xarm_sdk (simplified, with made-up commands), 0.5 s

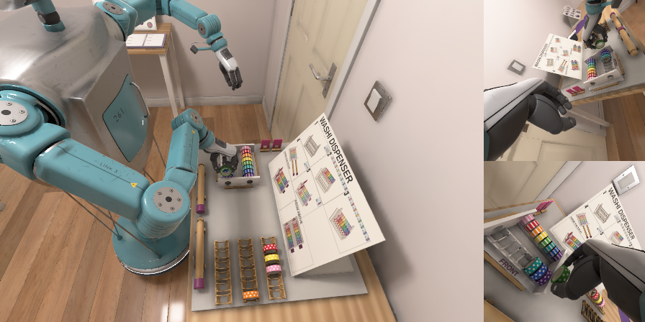R 425 -52 106, 3 -20 -98, 99 12 0, 22, tips 15 22 124, 15 72 125, 7 45 63. L 430 293 215, 17 3 -99, -66 75 -9, 16, tips 16 -31 124, 24 -62 125, 6 -62 125. Base. Camera 470 -543 760, 1 63 -78, 100 2 4
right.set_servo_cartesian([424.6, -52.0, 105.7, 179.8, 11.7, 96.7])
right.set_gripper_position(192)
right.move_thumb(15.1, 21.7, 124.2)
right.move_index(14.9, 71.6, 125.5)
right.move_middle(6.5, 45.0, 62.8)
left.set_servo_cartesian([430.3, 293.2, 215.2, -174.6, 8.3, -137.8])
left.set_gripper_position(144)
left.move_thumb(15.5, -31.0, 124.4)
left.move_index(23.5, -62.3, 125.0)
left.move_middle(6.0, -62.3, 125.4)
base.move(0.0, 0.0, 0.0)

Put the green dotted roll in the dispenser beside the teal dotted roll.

right.set_servo_cartesian([423.0, 23.7, 87.3, 179.9, 14.8, 96.5])
right.set_gripper_position(59)
right.move_thumb(16.2, 34.4, 122.1)
right.move_index(16.4, 59.1, 123.1)
right.move_middle(6.5, 45.0, 62.7)
left.set_servo_cartesian([430.4, 293.6, 215.1, -174.5, 8.2, -137.8])
left.set_gripper_position(145)
left.move_thumb(15.4, -31.3, 124.4)
left.move_index(24.0, -62.7, 124.8)
left.move_middle(6.0, -62.5, 125.5)
base.move(0.1, 0.0, 0.0)
